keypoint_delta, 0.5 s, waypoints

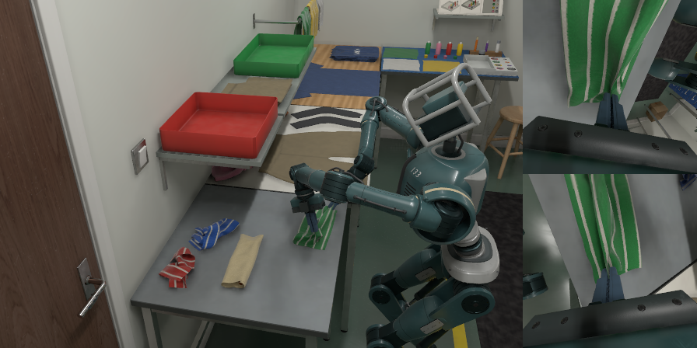R 250 1066 1552, -54 84 -9, -82 -50 28, 2. L 163 1046 1382, 23 91 -34, 89 -34 -30, 2. Base. Camera 1095, -1 51 86, 100 3 0

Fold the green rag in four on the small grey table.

R504506500494496501501500499 L499524498494502501502499499 B500500500
